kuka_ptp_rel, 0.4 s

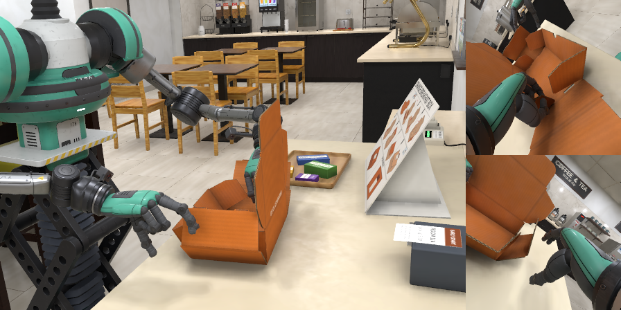R joints -5 65 -29 125 -23 -31 80, 449 -209 86, 52 14 -84, 82 19 54, 86, tips 14 -4 124, 24 97 125, 7 97 125, -10 40 66, -21 39 60. L joints 32 34 -35 86 78 -68 -69, 491 125 34, 17 -8 -98, -6 99 -9, 0, tips 18 -41 105, 19 -55 109, 7 -46 61, -10 -43 56, -22 -42 51. Torso joints 354. Base. Camera 943 -921 495, -43 86 -28, 90 43 -5

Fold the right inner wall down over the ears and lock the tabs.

R: PTP_REL {A1 -2.69, A2 -10.53, A3 -2.30, A4 -0.48, A5 -14.54, A6 -3.08, A7 2.24}
L: PTP_REL {A1 -0.13, A2 0.08, A3 0.00, A4 0.24, A5 -0.07, A6 0.07, A7 0.11}
L: SET_thumb({thumb_x -1.2, thumb_y 0.9, thumb_z 1.6})
L: SET_index({index_x 0.1, index_y 0.3, index_z -1.2})
